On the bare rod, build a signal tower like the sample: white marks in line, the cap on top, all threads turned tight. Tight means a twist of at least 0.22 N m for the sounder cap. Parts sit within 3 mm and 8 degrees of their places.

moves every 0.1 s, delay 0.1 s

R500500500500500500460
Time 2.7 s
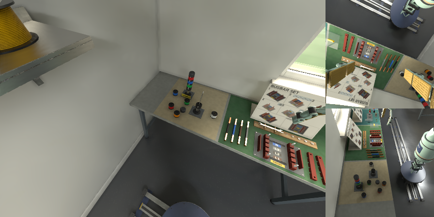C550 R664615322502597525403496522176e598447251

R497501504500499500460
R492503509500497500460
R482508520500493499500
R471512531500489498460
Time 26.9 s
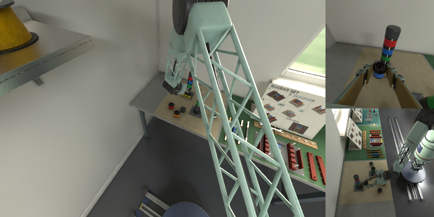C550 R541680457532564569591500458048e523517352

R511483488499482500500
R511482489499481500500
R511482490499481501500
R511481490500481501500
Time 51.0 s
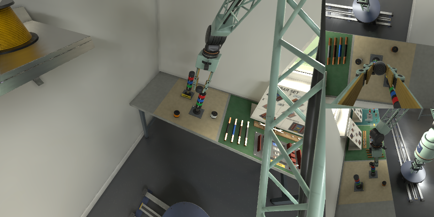C550 R564645418499600500409499541049e558484329

R519504506500492499500
R510505502501495499500
R504503501
hold
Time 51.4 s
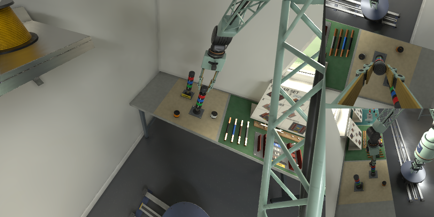C550 R570646420500600500406500533049e561485330

hold
hold
R500502500
R500505500
R500508500
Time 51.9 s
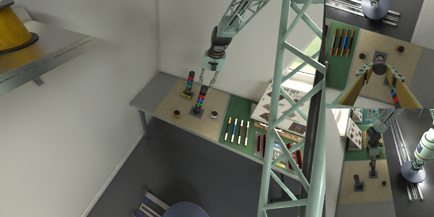C550 R570647420500600500406500533049e561486331

R500509500
R500508500
R500507500
R500506500
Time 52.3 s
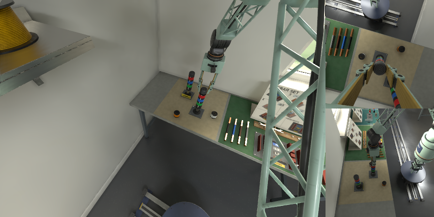C550 R570651420500600500406500533049e561488332

R500505500
hold
hold
R500502500500517500500
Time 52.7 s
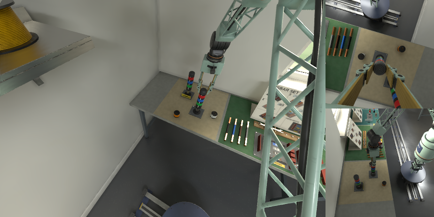C550 R570652420500600500406500533049e561488333

R499502500500534500500
R500502500500540500500
R500502500500540500500
R500502500500541500500
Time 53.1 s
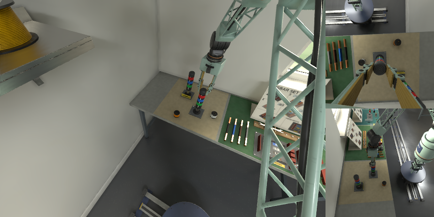C550 R570652420500600500432500573049e561488333

R500502500500540500500
R500502500500540500500
R500502500500541500500
R500502500500541500500
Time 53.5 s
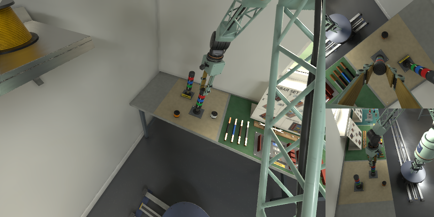C550 R570652420500600500486500599049e561488333

R500502500500540500500
R500502500500541500500
R500502500500541500500
R501502500500541500500
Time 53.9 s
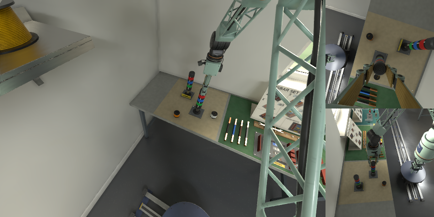C550 R570652420500600500546500589049e561488333

R501502500500540500500
R501502500500540500500
R500502500500541500500
R500502500500541500500
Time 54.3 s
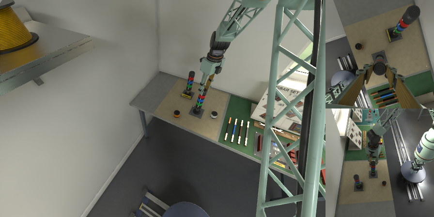C550 R570652420500600500592500539049e561488333

R501502499500540500500
R501502499500540500500
R501502499500541500500
R500502499500541500500
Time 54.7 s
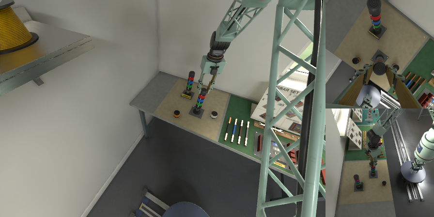C550 R570652420500600500598500479049e562488333

R501502499500541500500
R501502499500541500500
R501502499500540500500
R500502499500540500500
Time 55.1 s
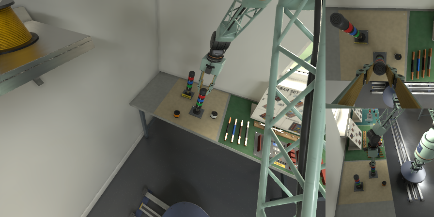C550 R570652420500600500573500431049e562488333

R500502499500541500500
R500502499500541500500
R500502499500541500500
R500502499500541500500
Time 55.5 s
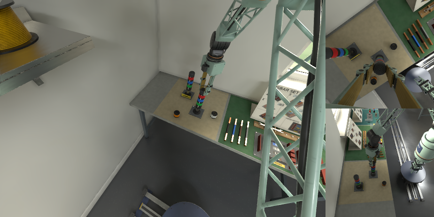C550 R570652420500600500520500402049e562488333

R500502499500540500500
R500502499500540500500
R500502499500541500500
R500502499500541500500
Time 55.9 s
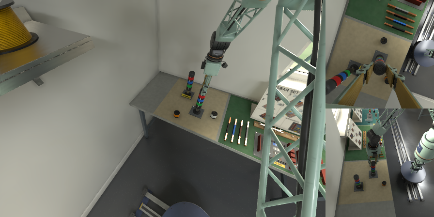C550 R570652420500600500460500408049e562488333

R500502499500541500500
R500502499500541500500
R499502499500540500500
R499502499500540499500
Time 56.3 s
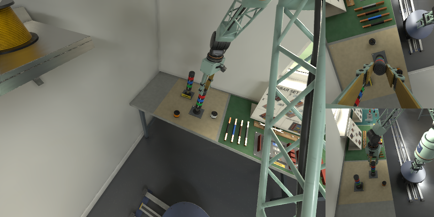C550 R570652420500600500414500449049e562488333

R499502499500536500511
R500502499500520500500
hold
R500502500500501499500
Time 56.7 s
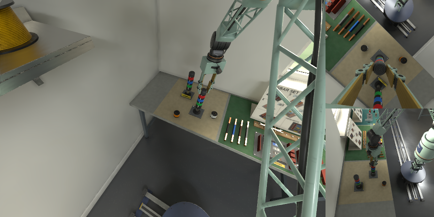C550 R570653420500600500401500487060e562488333

R500500500500495499500
R500499500500480500500
R500498500500467500500
R501498500500461500500
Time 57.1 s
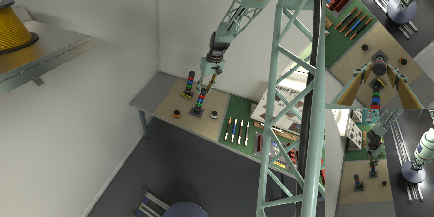C550 R570653420500600500405500468060e561488333

R500499500500460500500
R500500501499460500500
R500500501499459500500
R500500500500459500500
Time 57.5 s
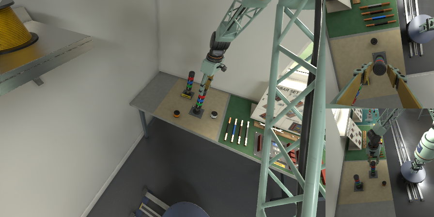C550 R570652420500600500442500419060e561488333

R500500499500459500500
R500500499500460500500
R500501500500460500500
R500500500500460500500
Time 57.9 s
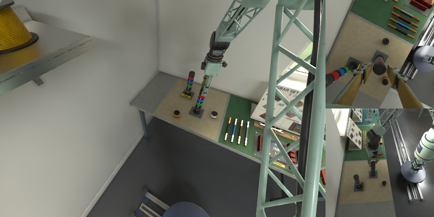C550 R570652420500600500500500400060e561488333

R500500501500459500500
R500500500500459500500
R500500500500460500500
R500500500500460500500
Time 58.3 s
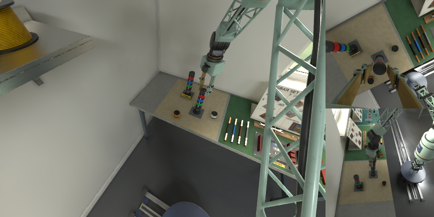C550 R570652420500600500559500419060e561488333

R500500500499459500500
R500500500499459500500
R500500500500460500500
R500500500500460500500
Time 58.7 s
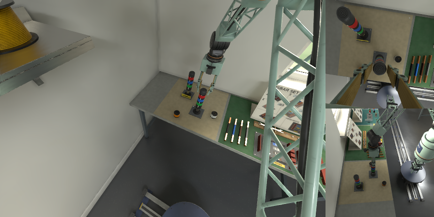C550 R570652420500600500595500469060e561488333

R500500500500459500500
R500500500500459500500
R500500500500460500500
R500500500500460500500
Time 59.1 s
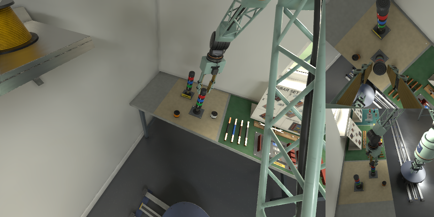C550 R570652420500600500595500530060e561488333

R500500500500459500500
R500500500500459500500
R500500500500460500500
R500500500500460500500
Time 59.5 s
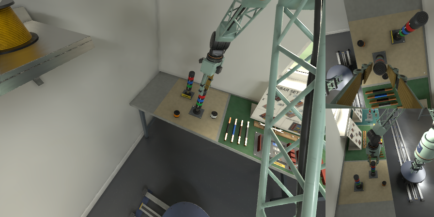C550 R570652420500600500559500581060e561488333

R500500500500460500500
R500500500500460500500
R500500500500460500500
R500500500499459500500
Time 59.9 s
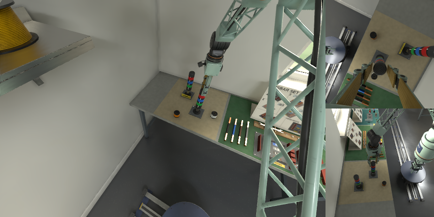C550 R570652420500600500502500600060e561488333

R500500500500460500484
R500501500500472500500
R500500499500488500500
hold
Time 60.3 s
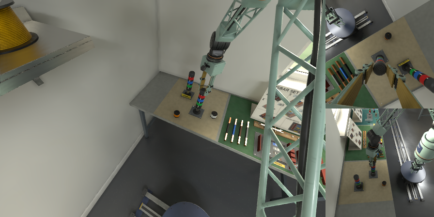C550 R570652420500600500454500589049e561488333

hold
R500500500500501500494
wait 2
R500500500500518500500
R500500500500535500500
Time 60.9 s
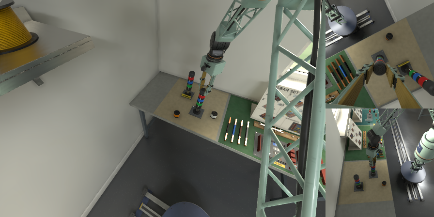C550 R570652420500600500457500590049e561488333

R500500500500541500500
R501500499500540500500
R501500499500540500500
R500500499500541500500
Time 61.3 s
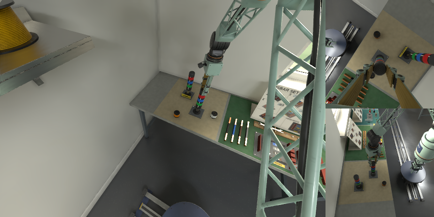C550 R570652420500600500517500599049e561488333

R500500499500541500500
R500500499500540500500
R500500499500540500500
R500500499500541500500
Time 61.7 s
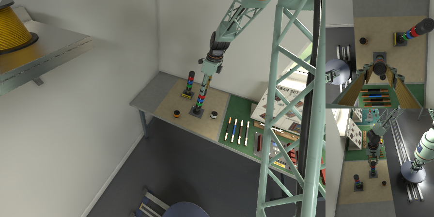C550 R570652420500600500577500564049e561488333

R500500499500541500500
R500500499500540500500
R500500499500540500500
R500500499500541500500
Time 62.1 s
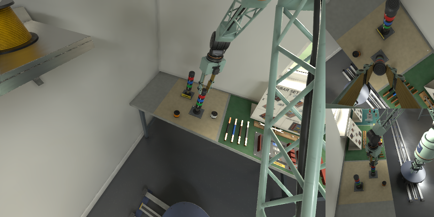C550 R570652420500600500599500515049e561488333

R500500499500541500500
R500500499500541500500
R500500499500540500500
R500500499500540500500
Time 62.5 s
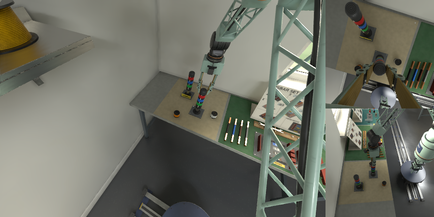C550 R570653420500600500589500454049e562488333

R500500499500541500500
R500500499500541500500
R500500499500541500500
R500500499500540500500
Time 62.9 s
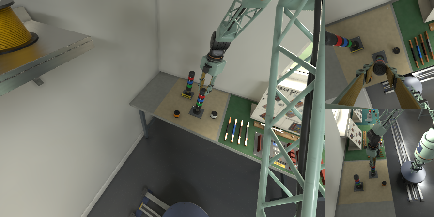C550 R570653420500600500545500411049e562488333

R500500499500540500500
R500500499500541500500
R500500499500541500500
R500500500500540500500
